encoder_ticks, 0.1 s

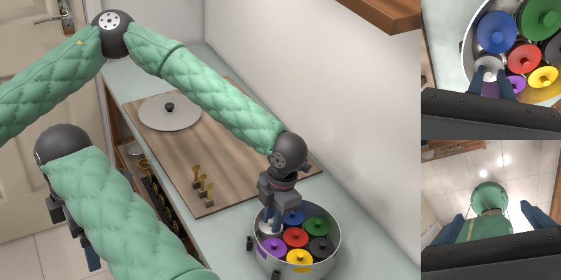R joints 130 45 -87 144 -48 86 -82, 350 -101 260, 0 0 -100, 0 -100 0, 110. L joints 113 16 -115 90 120 -73 64, 783 -77 60, -11 -4 -99, 1 -100 4, 25. Torso joints 467. Base. Camera 283 -725 975, 35 69 -63, 89 -45 1
3530,2558,1061,3681,1504,3027,1114,110,3331,2228,739,3067,3408,1215,2774,25,467,0,0,2048

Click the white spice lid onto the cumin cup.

3531,2558,1062,3682,1504,3026,1116,110,3330,2230,738,3070,3406,1217,2775,32,467,0,0,2048
